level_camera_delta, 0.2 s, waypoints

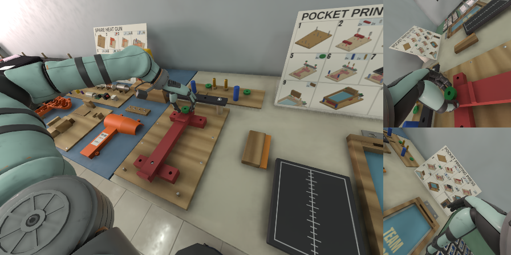R 461 167 90, 0 100 0, 26 0 96, 81, tips 13 -10 103, 18 89 104, 3 90 105. L -75 323 398, 0 100 0, -100 0 -9, 31, tips 13 -18 104, 20 -63 105, 4 -61 105. Base. Head 36 35. Camera 1252, -11 72 68, 99 16 0

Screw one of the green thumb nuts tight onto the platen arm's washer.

R500500500500500500500t500500500i500500500m500500500 L500500500500500500502t500502500i500501499m500499500 B500500500
